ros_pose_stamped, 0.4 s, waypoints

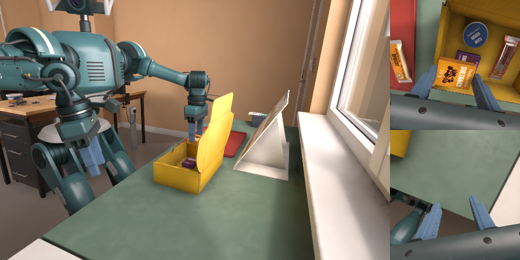R 370 -306 139, 17 14 -98, 59 -81 -2, 48. L 458 76 111, 0 0 -100, -1 -100 0, 59. Base. Camera 765 -640 380, -38 87 -30, 91 41 3
right_pose: {position: {x: 0.3697, y: -0.3058, z: 0.1389}, orientation: {x: -0.946, y: -0.306, z: -0.102, w: 0.042}}
right_gripper: {position: 0.0480}
left_pose: {position: {x: 0.4579, y: 0.0764, z: 0.1105}, orientation: {x: 1.000, y: -0.004, z: 0.002, w: 0.000}}
left_gripper: {position: 0.0590}
base: {forward: 0.0000, left: 0.0000, turn_left: 0.000}

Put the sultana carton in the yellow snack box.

right_pose: {position: {x: 0.3695, y: -0.3057, z: 0.1388}, orientation: {x: -0.946, y: -0.306, z: -0.102, w: 0.042}}
left_pose: {position: {x: 0.4534, y: 0.0442, z: 0.1105}, orientation: {x: 1.000, y: -0.004, z: 0.003, w: 0.002}}
left_gripper: {position: 0.0510}
base: {forward: 0.0000, left: -0.0001, turn_left: 0.000}
